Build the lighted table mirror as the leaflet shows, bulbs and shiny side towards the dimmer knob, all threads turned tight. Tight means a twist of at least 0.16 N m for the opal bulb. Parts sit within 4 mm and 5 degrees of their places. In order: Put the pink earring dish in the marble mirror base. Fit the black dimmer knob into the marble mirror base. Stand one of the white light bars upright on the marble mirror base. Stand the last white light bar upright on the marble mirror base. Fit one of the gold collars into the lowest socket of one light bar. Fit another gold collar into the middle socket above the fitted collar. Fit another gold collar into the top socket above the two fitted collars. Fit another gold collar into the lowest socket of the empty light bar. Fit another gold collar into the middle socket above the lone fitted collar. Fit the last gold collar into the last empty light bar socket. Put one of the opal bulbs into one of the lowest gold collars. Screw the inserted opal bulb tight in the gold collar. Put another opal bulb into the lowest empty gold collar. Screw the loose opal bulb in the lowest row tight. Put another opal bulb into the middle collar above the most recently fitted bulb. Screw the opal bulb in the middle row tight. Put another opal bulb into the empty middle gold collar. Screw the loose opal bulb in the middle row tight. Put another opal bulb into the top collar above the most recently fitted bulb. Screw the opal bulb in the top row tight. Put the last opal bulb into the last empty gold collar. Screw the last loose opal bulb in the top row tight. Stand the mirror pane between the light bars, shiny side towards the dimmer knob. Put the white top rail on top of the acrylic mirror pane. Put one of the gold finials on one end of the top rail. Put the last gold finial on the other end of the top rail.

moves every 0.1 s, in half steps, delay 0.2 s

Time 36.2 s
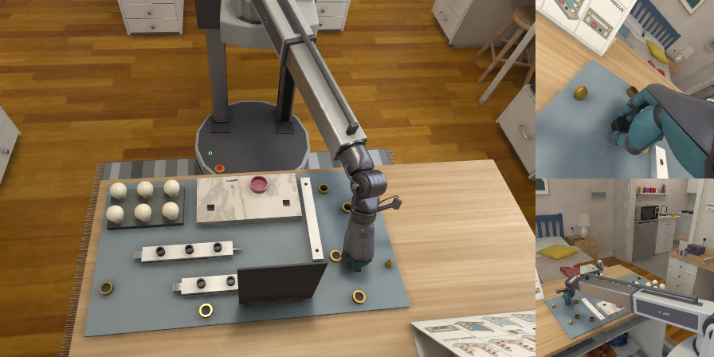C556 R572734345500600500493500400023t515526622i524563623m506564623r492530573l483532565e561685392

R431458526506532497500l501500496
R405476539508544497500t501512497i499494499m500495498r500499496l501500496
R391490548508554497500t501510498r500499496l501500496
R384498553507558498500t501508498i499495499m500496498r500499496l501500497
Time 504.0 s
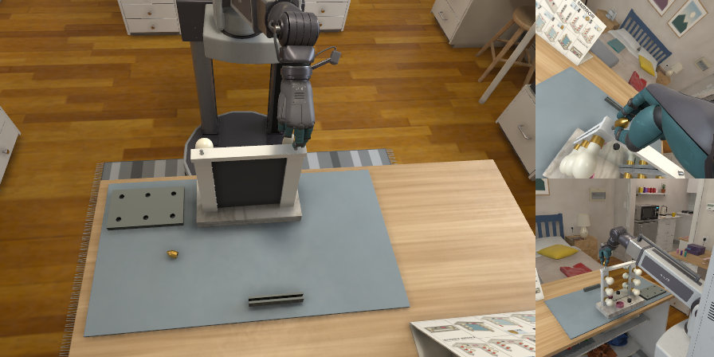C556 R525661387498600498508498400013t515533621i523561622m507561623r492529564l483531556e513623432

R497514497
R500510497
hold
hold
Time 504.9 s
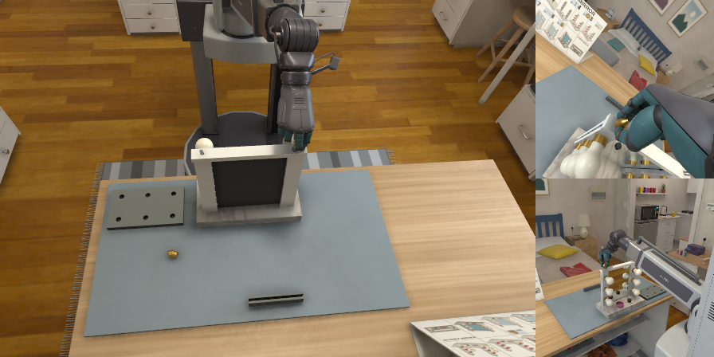C556 R525664387498600498508498400013t515533621i523560622m507561623r492529564l483531556e513626432

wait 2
Rt501506498i500497499
Rt500502500i500499500m500499500r500500499
Rt500499500i500501500m500501500r500500501
Rr499500500
Rt500499500i500501500m500501500r500500499
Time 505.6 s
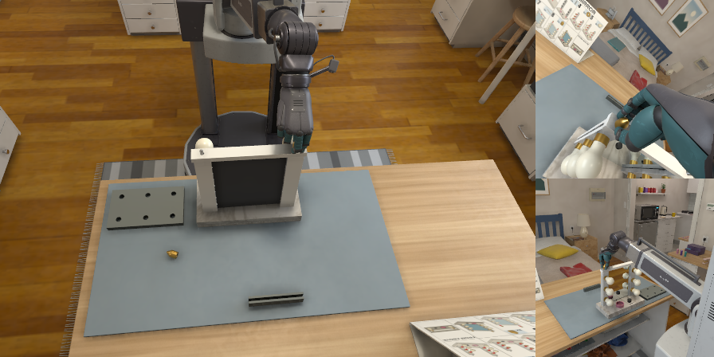C556 R525665387498600498508498400014t515532622i524561623m507562623r493529564l483531556e513627433

Ri500501500m500501500r500500499
Rt500497500i500503500m500503500
Rt500494500i500508500m500508500r500500503l500499504
Rt500494500l500500504
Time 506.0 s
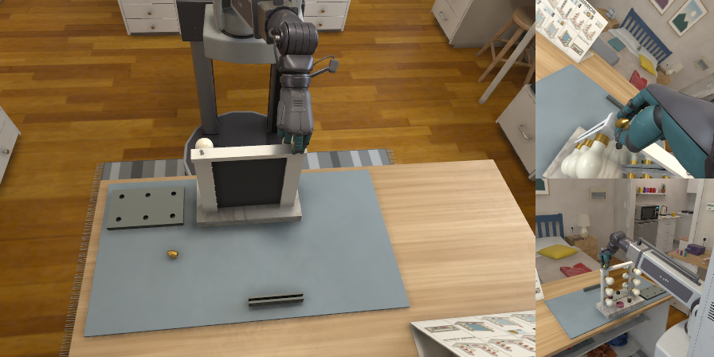C556 R525665387498600498508498400017t514531622i524562623m507564623r493529564l483531557e513627433

Rr499501509l500500509
Rt501498500i500502500l500500505
R498498496t501498500i500502500r499501504l500501508
R498482496t500495500i500505500m500504499r500501503l500501506
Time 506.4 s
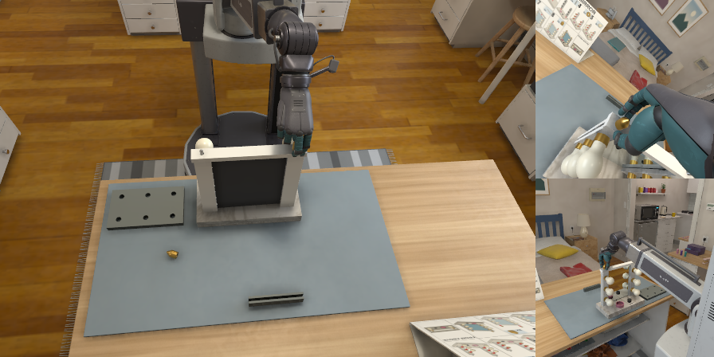C556 R525665387498600498508498400030t514525622i524570623m507571623r492529571l483531563e513627433

R496464496499500499500t500493500i500506500m500506499r500501503
R484454491498502496500i500505500m500505500r500501503
R476456485500506492500l500501502
R471474481500506492500
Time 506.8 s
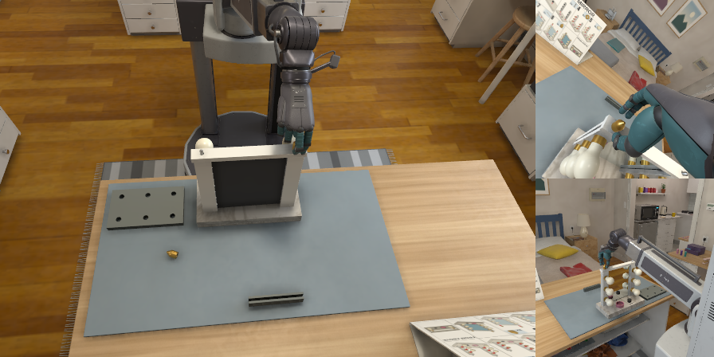C556 R524659386498600497507497400041t515520622i524575623m507576622r492531577l482531569e512621432

R473492482500506492500
hold
hold
hold
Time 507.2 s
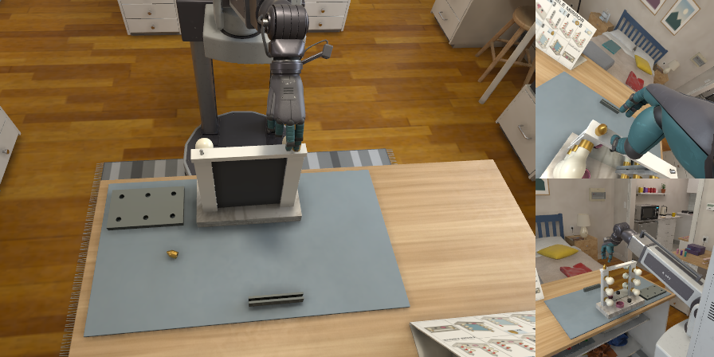C556 R519654383505600497503497400044t515518621i524577623m507577623r492531578l482532570e507618429

hold
R497504497i500501500
Rt500496501i499506500m499494498
Rt500487502i496515499m498483492
Rt500478501i495522497m499469479
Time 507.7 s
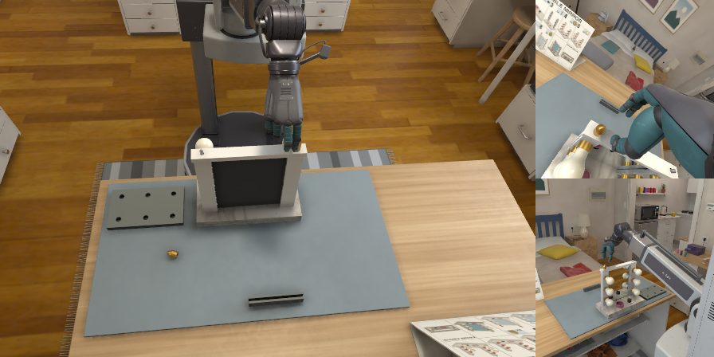C556 R519654383504600497503497400045t515517622i524579623m506576623r492531578l482532570e507618429

Rt500477500i494520496m500469473
Ri495512496m502480478
Rt500492499m501491488
Rm500495492
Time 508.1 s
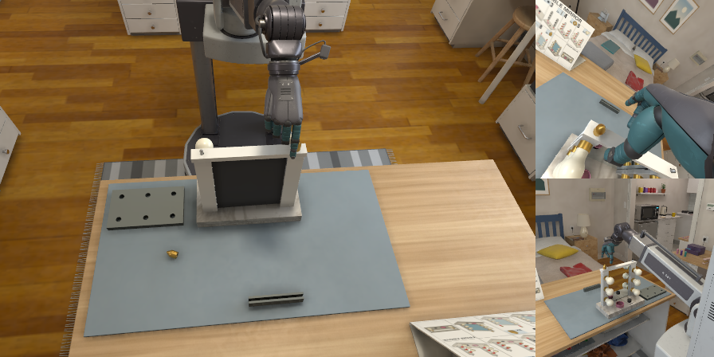C556 R519654383504600497503496400064t515493623i517602619m506541596r492531578l482532570e507618429

Rm500497493
R494502492500502497500t500503500i500498501
R481506479498504490500t500506500i500495502
R465510461497508483500t500509500i500492503
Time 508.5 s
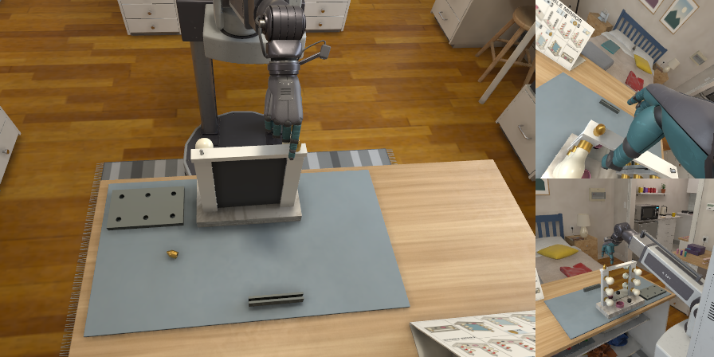C556 R519654383505600497502496400064t515490622i516603619m506536587r492531578l482532570e507618429

R446512441495516473500t500510500i499490503
R430516425495520465500t500510499i499490502
R417526419496522460500t500510500i500490502
R409540419498520462500t500510500i500490501
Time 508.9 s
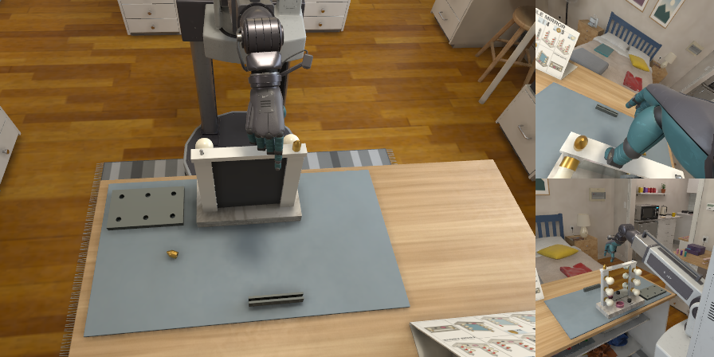C556 R509656371523597492491494401047t515502622i515592622m506536586r492531578l482532570e494622421

R406554430498516468500t500509500i500490501
R404568444501512473500t500507500i500496500
R404578459502506480500t500505500i500495500
R406586471501502484500t500505500i500496500
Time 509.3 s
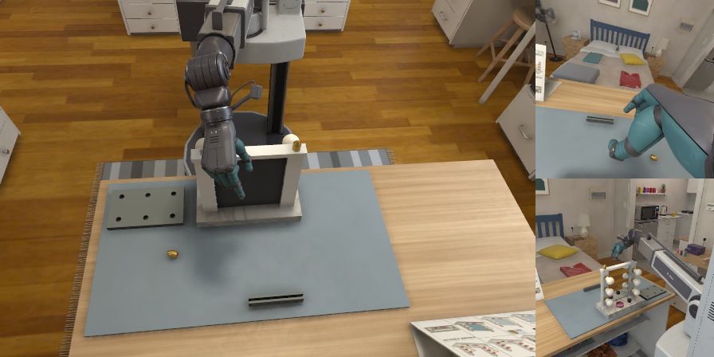C556 R490667356546588488479498402031t515513622i515581623m506536586r492531578l482532570e472634409

R409590480501502487500t500498500i500495500
R413592484501502490500t500495500i500499500
R416598484500502492500t500499500
R419600484498502490500t500504500
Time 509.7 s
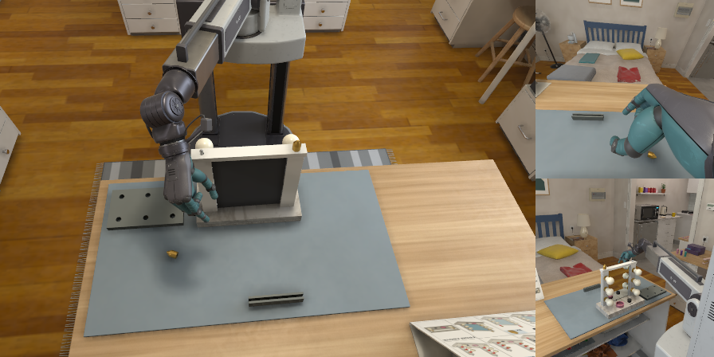C556 R470685351555583489478502403028t515514622i515576623m506536586r492531578l482532570e452651404

R419600484497504492500t500506499i500494500r500500499l501500500
R423598485496506493500t500500499i499500500r499500500l500500501
R432598488496506493500t500501500
R446590490497504494500i500503500
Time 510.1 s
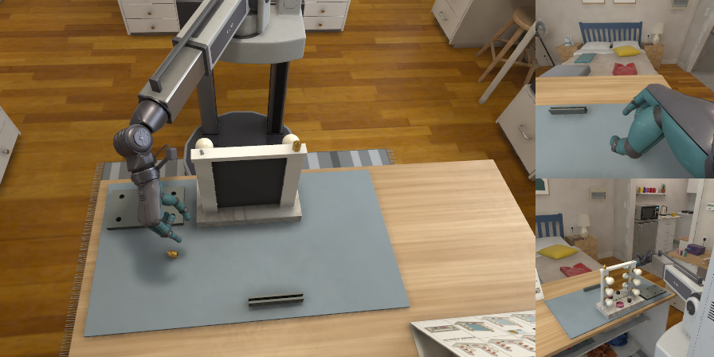C556 R453706348560578486475501403023t515518622i515574623m506536586r491531578l482532570e436671402

R469574492
R489556495
R499540499
R500530500
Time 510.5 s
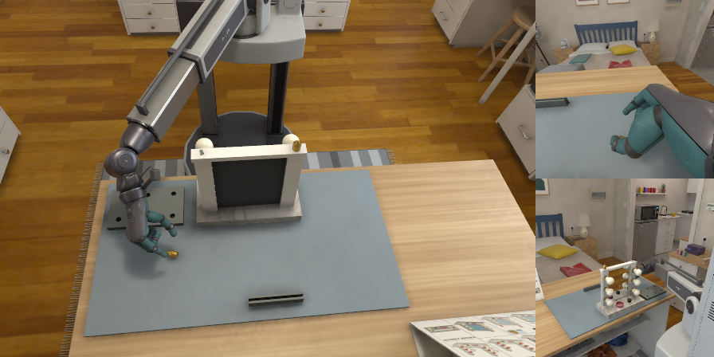C556 R446722346562576483474500403024t515518622i515577623m506536586r491531578l481532571e429686401

hold
R500506497
hold
hold
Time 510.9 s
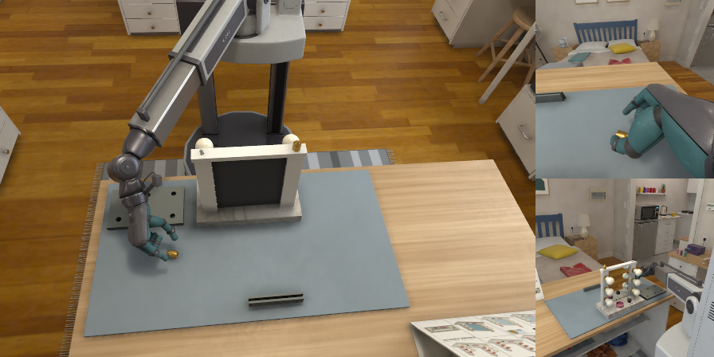C556 R446725347562577483474500403024t515518622i515577623m506536586r491531578l481532571e429689401

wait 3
R501502499
hold
hold
R501520499t500501500i500499500
R503536500497502500500t500505500i500495500
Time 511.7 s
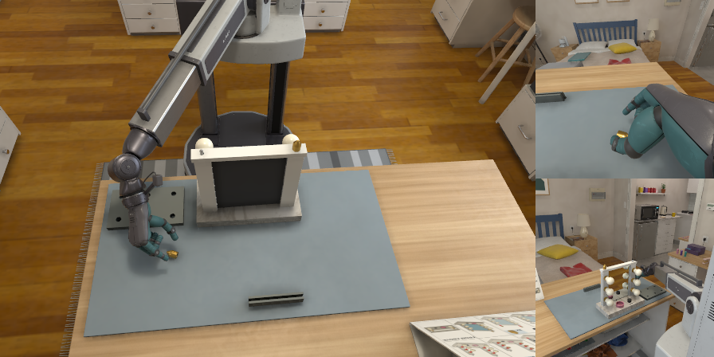C556 R446725347562577483474500403024t515518622i515577623m506536586r491531578l481532571e429688401

R504542501t500505500
R503542500t500505500i500494500
R501538499t500504500
R500532500t500504499i500495499r501500499l501500499
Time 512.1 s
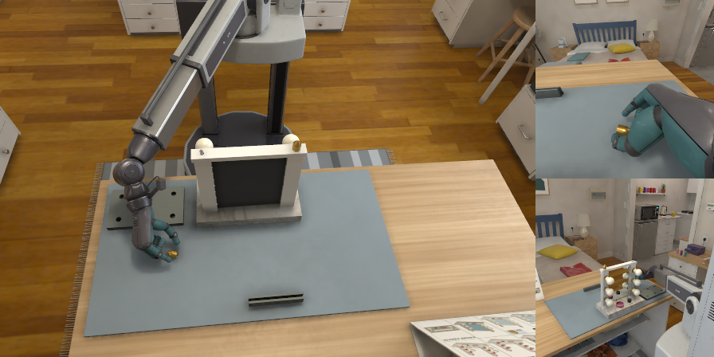C556 R447733347562576482473499404017t515522622i515572623m506536586r491531578l481532571e430695402

R499520499t500501500i500499500l501501500
Rt500501500
hold
R501504499
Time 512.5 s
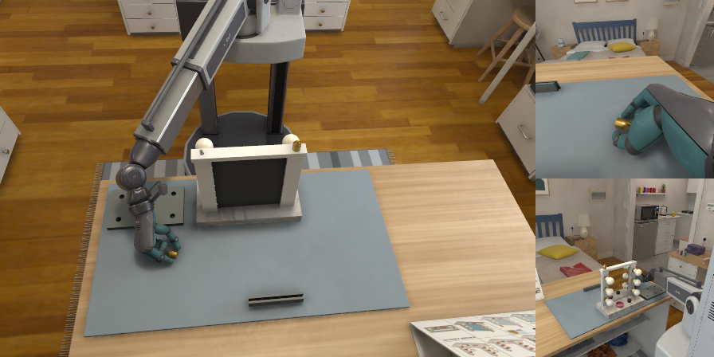C556 R446737347562576482473499404013t516525622i515569623m506536586r492532578l482532570e430699402

Rt499501500i500496500
R500504497t499505500i500493499
hold
Rt499505500
Rt499505500
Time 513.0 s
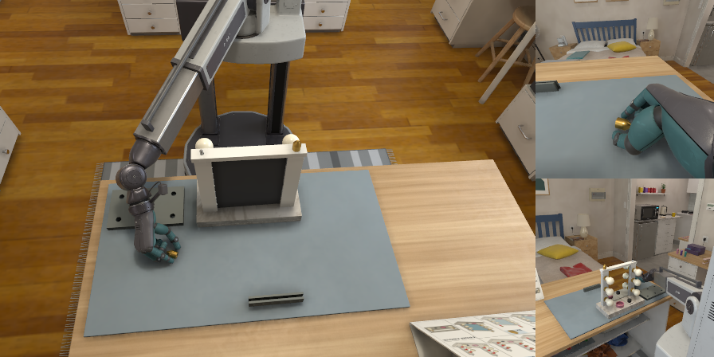C556 R447737347562576482473499404009t516527622i515564623m506536586r492532578l482533570e430699402

Rt499505500i500501500
hold
hold
R499488499i500501500
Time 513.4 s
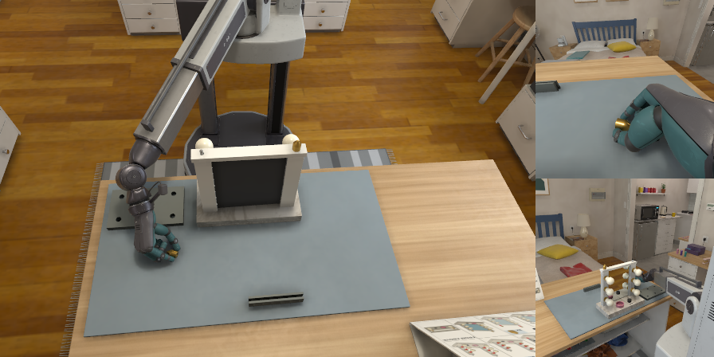C556 R447737347562576482473499404005t516530623i516563622m506536586r492532578l482533570e430699402

R499470499t499506498i500502500
R500462497t501510496i501496499m500499497r500499496l501499497
R501466499t501511496i501493499m500498496l501499496
R500482500t501509497i501492499m500498496r500499496l502499496
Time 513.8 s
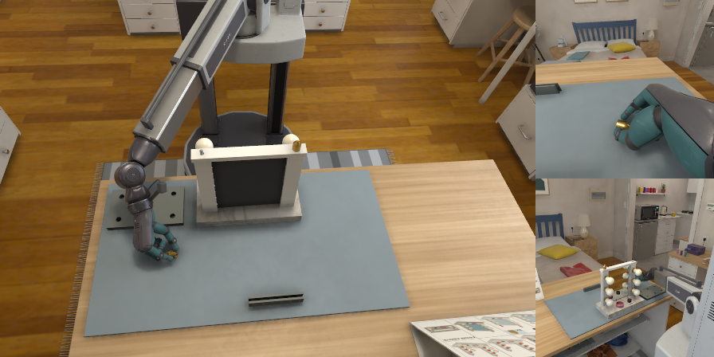C556 R446732347562576482473499404001t515535622i516565622m506536586r492532578l482533570e430694402

Rt499493502i499508501m500501503r499500502l500501503
Rt499491503i499507501
R500504497i499504501
Rt500502500i500497500m501500500l500500501
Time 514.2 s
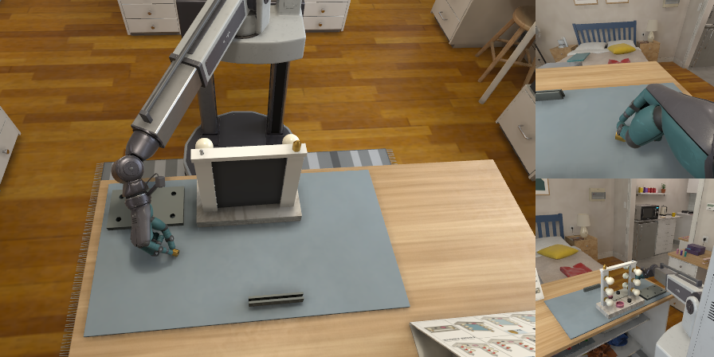C556 R446728347562577482473499404000t516539620i516563622m506535585r491531576l482532568e430691402

Rt500499501i500504501m500501500l500500501
Ri500502500m499500500
Ri500501500m500500501
Rt499493501i500505500m500502505
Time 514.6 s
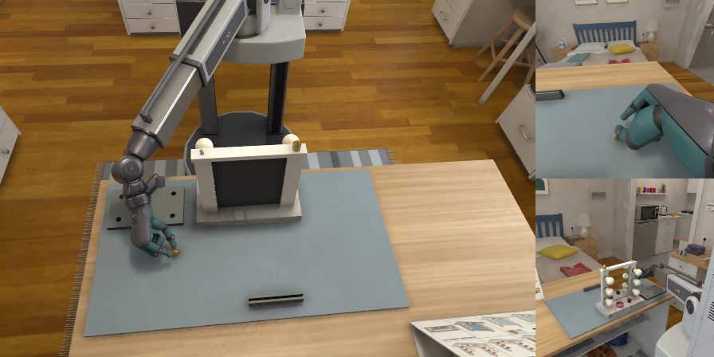C556 R446728347562576482473499404001t515535622i516566623m506537587r491531578l481532570e430691402

Rt499481503i501516501m499515522
Rt500468502i503530498m498535533
Rt501466499i506527497m500553529
Rt501475498m501546515
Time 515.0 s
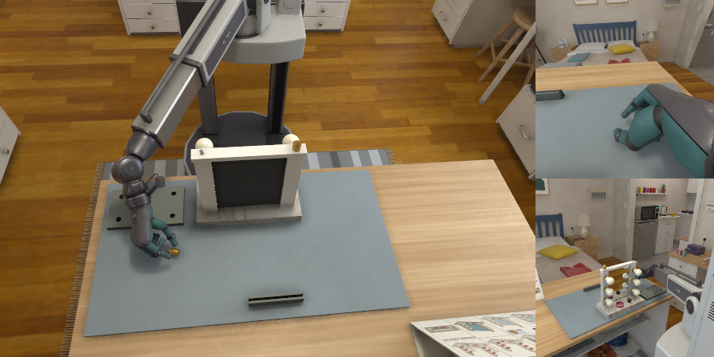C556 R446728347562576482473499404023t514522624i516577623m505544601r491531578l481532570e430691402

Ri505511497m502528503
Rt500493498m501518499
hold
Rt500500499i501497501m500497500
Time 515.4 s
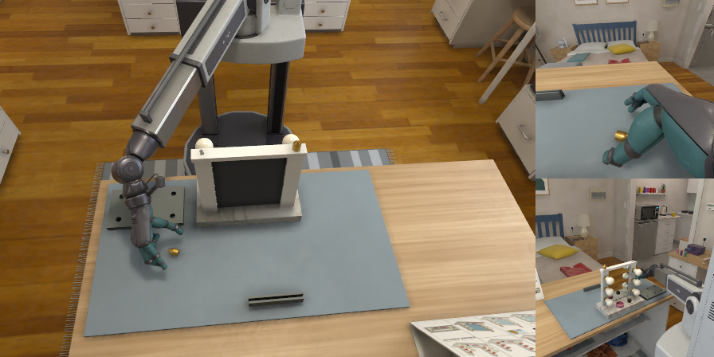C556 R446728347562576482473499404091t515493623i523601620m506596623r491531578l481532570e430691402

Rt500505500i500493502m500489500
Rt500508500i500490503m500488500
R500506500497500500500t500510500i500490503m500490500
R500508500496500499500t500511500i500491502m500491500
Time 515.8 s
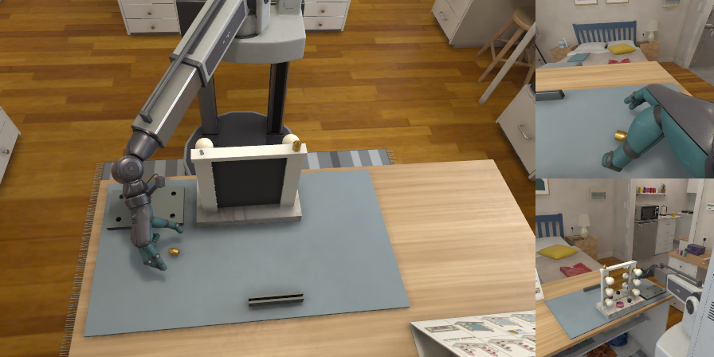C556 R446728347562576482473499404088t515494622i524598621m506594623r491531578l481532570e430691402

R499510501494500500500t500511500i500491501m500490500
R500510503494500500500t500511500i500491500m500489500
R500510503493500499500t499509500i500490500m500489500
R501512501492502500500t499507500i500490500m500494500
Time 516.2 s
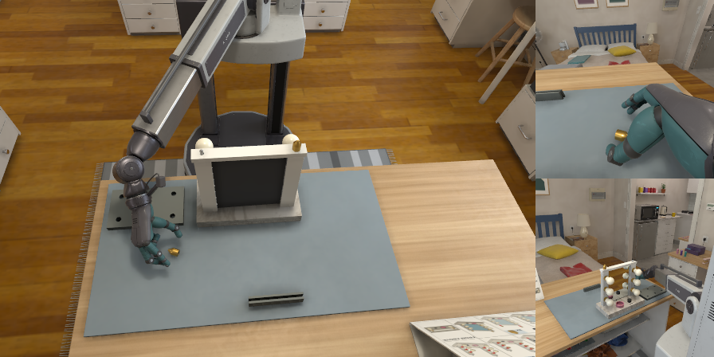C556 R446729347562576479473495404062t516507622i524586623m506582623r491531578l481532570e430694404

R500512503492502500500t500507500i500490500m500495500
R500510503493500499500t500507500i500495500m500497500
R499510501493500499500t500508500i500496500m500497500
R501510501493500499500t500499499m500497499
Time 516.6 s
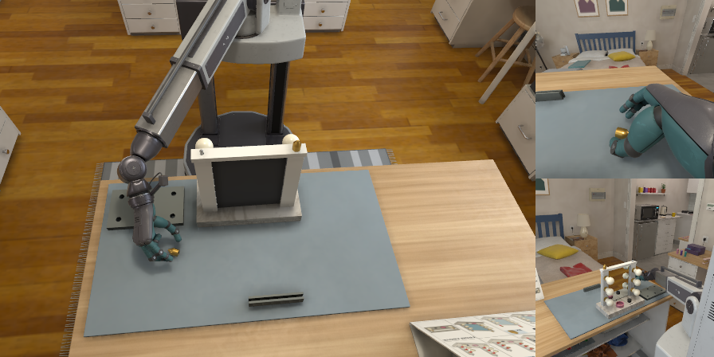C556 R447731348562574474472490404042t515517622i524574623m506573623r491531578l481532570e430697407

R501510501494500500500t500505498i500494499m500495498r500500497l501500498
R500510500496500502500t500501500i500499500m501500500r501500500l501500501
R500508500497500500500t500503501i500501500m500502501
Rt500500501i500501500m500501500r500500501
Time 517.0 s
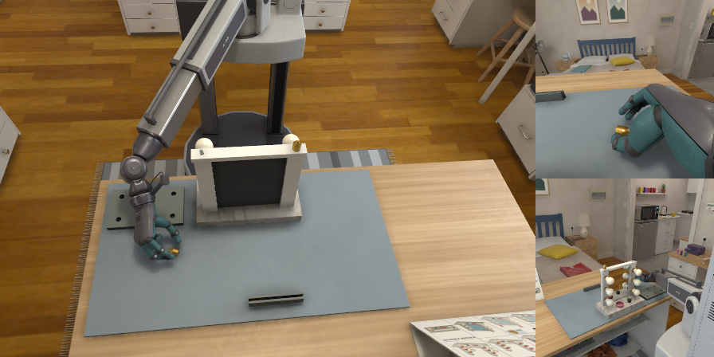C556 R447732349562573471472485405032t515522621i524569623m506569622r491531577l482532569e430700408

R499508499t501507498i500497499m500497499r500500497l501500499
R500512497t500501500i500501500m500501500r499500500l500501500
R500516497
R501518499m500502501
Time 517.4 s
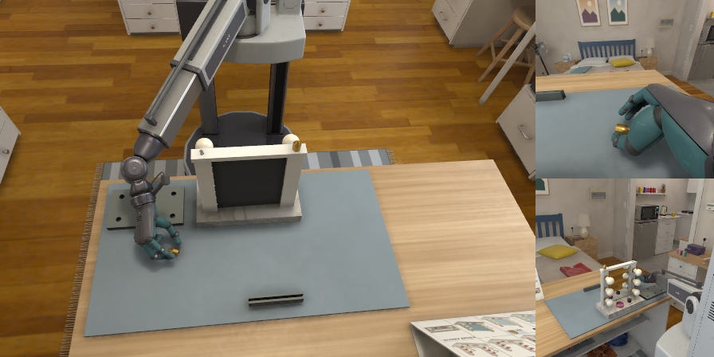C556 R447733349562572470473484405028t516526621i524569622m506569622r492531577l482532570e430701409

R500518500
R500514500
R499510499
R500508497500500500500
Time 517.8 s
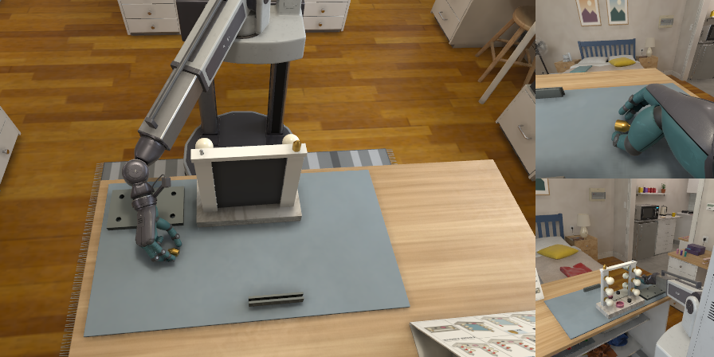C556 R447736349562572470472484405032t516524622i524571623m506571623r491531579l481532570e430703409

Rt498500500
Rt497500500
Rt497502500i500499500m500497500
Rt498506500i500495500m500495500
Rt498509500i500492500m500495500
Rt498505500i500495500m500495500
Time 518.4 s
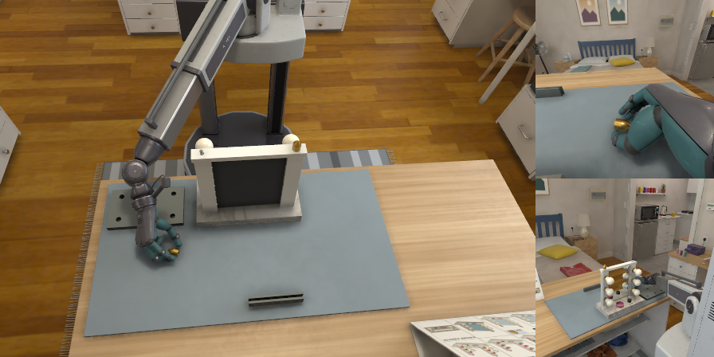C556 R447736349562572470473484405031t517524622i524571623m506569623r491531579l481532570e430703409

Rt498505500i500495500m500495500
Rt498501499i500499500m500498499r500500499
Rt499508497i500496499m499495498r500500497l501500499
Rt500513495i499493498m499492497r501499496l502499496
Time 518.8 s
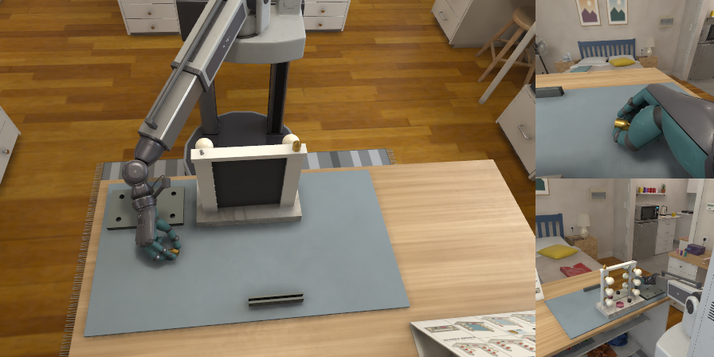C556 R447736349562572470472484405019t516531622i524563623m507565624r491531579l481532570e430703409

Rt501515495i499493498m499491497r501499496
Rt501512497m499490497r500499496l502499496
Ri499494499r500499496l501499496
Rt501510496r500499496l501499496
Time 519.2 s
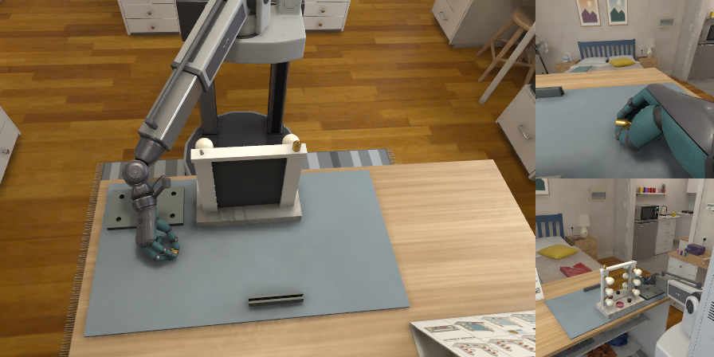C556 R447736349562572469472484405013t515535620i524561622m506565623r492530575l483531567e430703409

Rt501511496i499493498m500489496r500499496l501499496
Rt501512496i499492498m500488496r500499496l501500496
Rr500499496
Rr500499496l500500498
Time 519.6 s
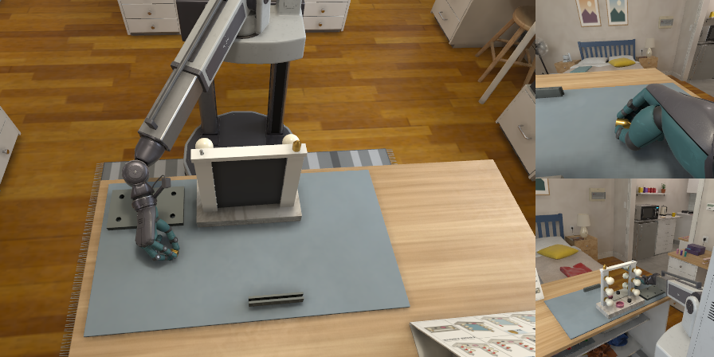C556 R447736349562572469472484405012t515535621i524561622m507564623r492529571l484530561e430704409

Rm499490496r500499496l500500498
hold
R501502499t501512496i499494499r500500497l500501499
R501498499t501511496i499495499m499491497
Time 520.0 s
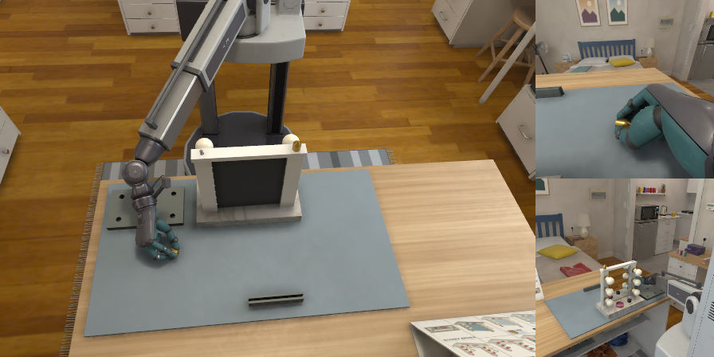C556 R447736349562572469472484405012t515535621i524560622m507564623r492528566l483530557e430703409

R500492500t501509497i499497499m499493497r500501498
R500486500t501505498i499499500m500495498l501500501
R499484499t501504499i499500500m500496499r500501500l501500503
R500484497r499501502l501500505
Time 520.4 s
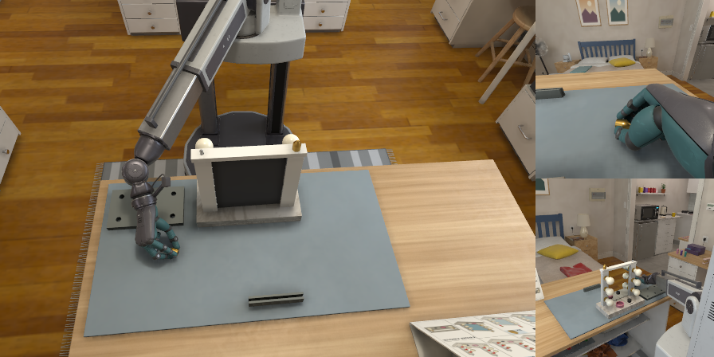C556 R447734349562572470472484405013t516534622i523560622m506563623r492529565l483531557e430701409

R500484497m500497499r499501503l500500505
R500486497i501500500l500500504
R499492499
R500496500
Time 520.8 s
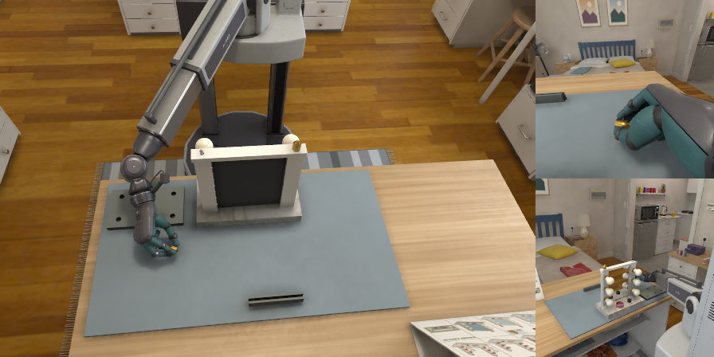C556 R447730349562572470472484405014t516533622i523561622m506563623r492530569l483531561e430698409

hold
Rr500499500l501500502
R500504497t499504499r500500501l501500503
hold
R499500499499500501500t499503499l500501503
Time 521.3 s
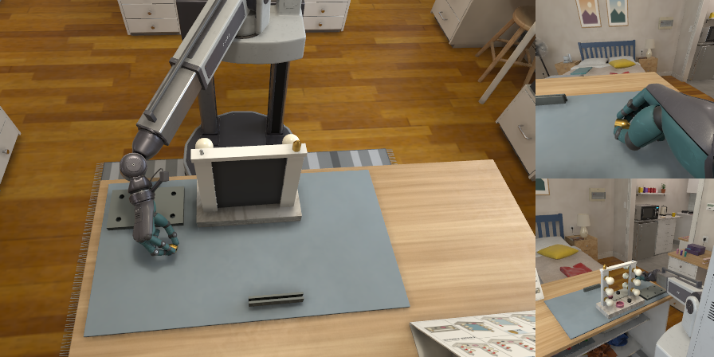C556 R447729349562572470472484405014t516533622i524561623m507563623r492529570l483531562e430697409

R499482501497498506500m500497499r500500501
R497468503495496517500t500503499l500501503
R493472510488490541500
R488486519480482564500
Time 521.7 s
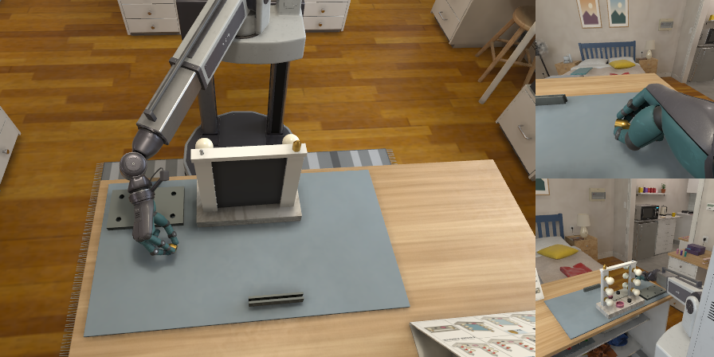C556 R447726349560574469474482405014t516533622i524561623m507563623r492530573l483531564e431693410

R484494520479474580500t500504498
R481498517480468588500i499499500
R480506506483462594500r500500498l501500500
R480514495488458594500t500505499r500500497
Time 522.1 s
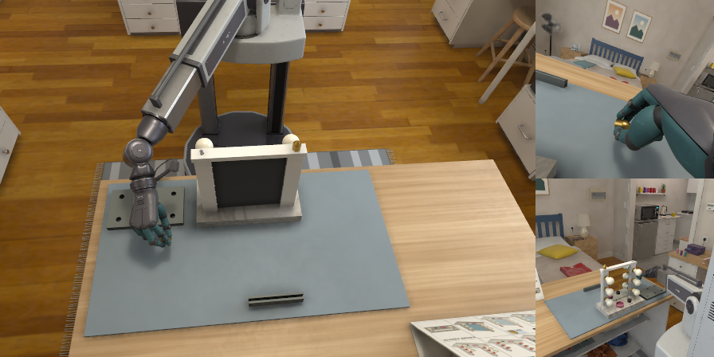C556 R442723353523590464503462408014t516533622i524561623m507563623r492530573l483532565e436687415

R478520482491458591500t500510497i500497499m499495498r500499496l501500498
R478524477494460585500t501513496i500495499m499493498r500499496l501499496
R482530472496466574500t501514495i499494499m499492497r500499496
R487532473497474555500t501514494m500491496r500499496l501500496
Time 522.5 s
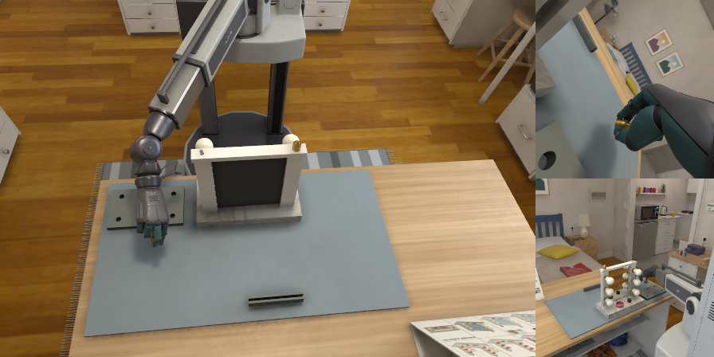C556 R436725351473584454555474420013t516534622i523560622m506563623r492529571l483531563e440688413

R491526483498486531500t501513495r500499496
R498516493t500509497i500497499m500494497r500500496l500500497
R501510499t500506498i500499500m500496499l500500499
R501506499500500500500t499506498l500500501
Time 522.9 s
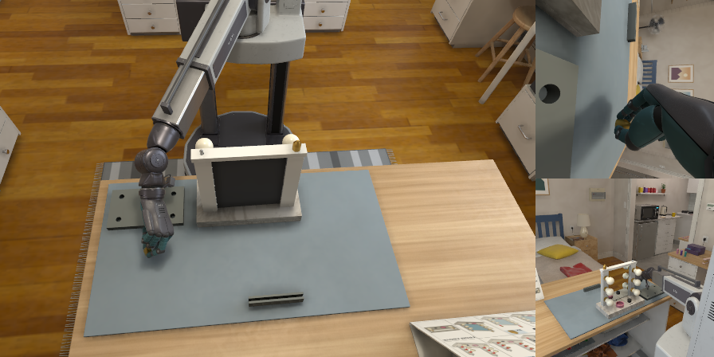C556 R433730347454570446572495431012t516534621i523559622m506563623r492528567l483531559e442692410

Rt499505498r499501500l501500503
Ri500499500r499501501l501500504
R499506499501500499500t500504499m500496498r500501502l501500504
R499518499507500496500
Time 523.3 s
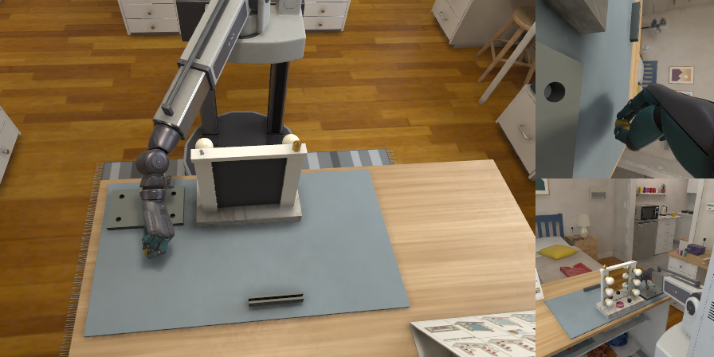C556 R433731347453570446572495431013t515534622i524560622m507563623r492529566l483531559e442692410

R500530497513500493500r500500501l500501503
R500530497
R499524499504500498500t500506498
Rt500507498r500500498
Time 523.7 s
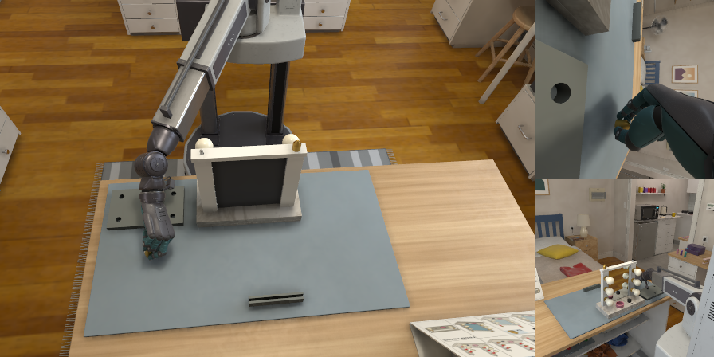C556 R433735347456575450572496431014t516533622i524560622m507563623r492530570l483531562e441694408

R499510499l501500500
Rt500509497i500498500m499495499r500500497l501500498
Rt500511496i500497499m499493498r500499496l501500497
Rt500508497i500498499m500495498r500500497l501500498
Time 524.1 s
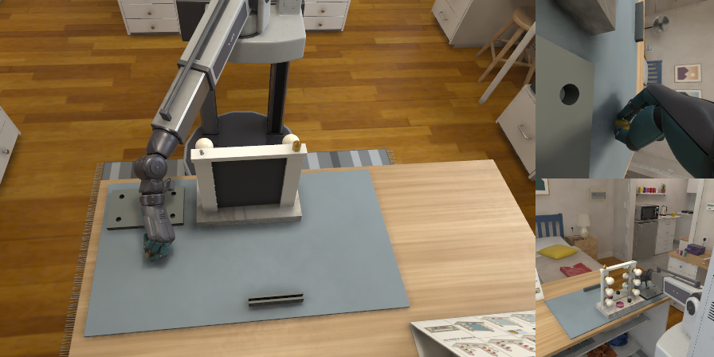C556 R433736347456575450572496431013t516534622i523560622m507563623r492530569l483531562e441695408

Rt500502499i500499500m500499499r500500501l500500501
R499508499t500499500i500500501m501501499
Rt500499500i500501500m500501500r500500502l500500502
Rt500499500i500502500m500501500
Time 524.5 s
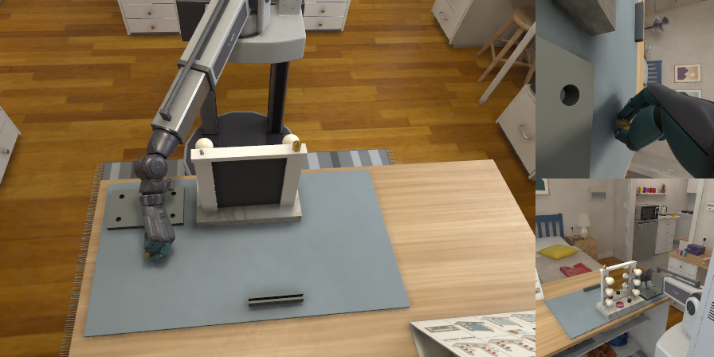C556 R433736347456575450572496431014t515533622i523560622m506564623r492529568l483531560e441695408

Rt500499500m500501500l500500501
Rt500496500i501505501m500503500
Rt500493500i501512500m500506500r499501503l500500502
Rt500491500i502518500m500509500l500501504
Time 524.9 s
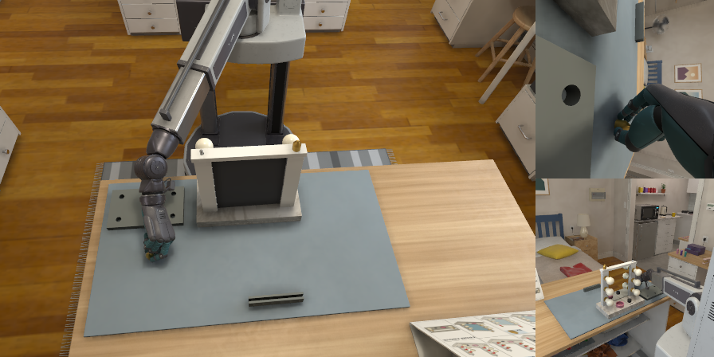C556 R433736347456575451572496431016t515532622i522560622m507565623r492529569l482531562e441695408

Rt500493500i502520499r499500505l500502504
Ri503520498m500503500r500500505l500501504
Rt500498500i503516498r500501503
Ri503512500r500501502l500500502
